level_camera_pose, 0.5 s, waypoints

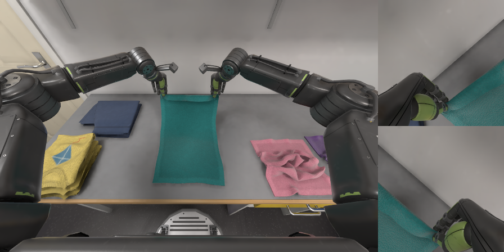R 125 370 538, -1 100 0, -10 0 99, 1, tips 15 34 124, 22 50 126, 5 50 126, -13 47 122, -27 49 110. L -127 368 538, 2 100 0, -10 0 -99, 0, tips 15 -44 125, 22 -56 127, 1 -52 127, -13 -47 121, -28 -49 109. Base. Head 0 49. Camera 1345, 0 75 66, 100 0 0
R531592384499600500490500599001t500500500i500500500m500500500r500500500l500500500 L468592385502600500490500401000t500500500i500500500m500500500r500500500l500500500 B500500500 E500500

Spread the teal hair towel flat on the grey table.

R531606391499600501489499599000t506544474i496473485m500486492 L468605392502600500490500401000t506456471i496530485m505515492
